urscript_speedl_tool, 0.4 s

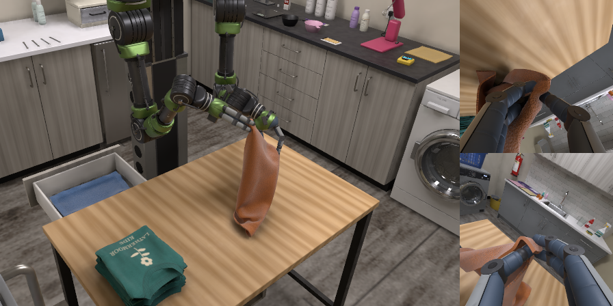R 95 686 1184, 86 25 -44, -26 -53 -81, 0, tips 0 -6 143, 12 3 146, -12 3 145. L 207 862 1308, 33 76 -55, 92 -38 4, 0, tips 0 8 146, 12 -7 148, -12 -7 147. Base. Camera 1851, 3 56 83, 100 -5 0

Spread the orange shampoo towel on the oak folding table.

speedl(in_tool([0.040, 0.050, 0.066, -0.06, 0.03, -0.45]), a=5) # right
rq_move(255) # right
set_thumb([0.000, 0.000, 0.000]) # right
set_index([0.000, 0.000, 0.000]) # right
set_middle([0.000, 0.000, 0.000]) # right
speedl(in_tool([-0.045, 0.135, -0.021, 0.00, 0.08, 0.37]), a=5) # left
rq_move(255) # left
set_thumb([0.000, 0.000, 0.000]) # left
set_index([0.000, 0.000, 0.000]) # left
set_middle([0.000, 0.000, 0.000]) # left
set_base([0.000, 0.000, 0.000])
